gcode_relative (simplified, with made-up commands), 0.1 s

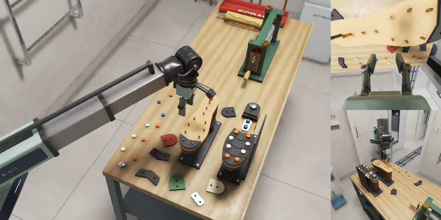R 684 489 198, 0 -1 -100, -37 -93 1, 52. Base. Camera 740 -410 1210, -10 65 -75, 99 13 -1

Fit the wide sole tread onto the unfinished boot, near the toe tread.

G91 G1 X-2.4 Y25.9 Z-8.7 A0.2 B0.1 C-0.5 S51.6
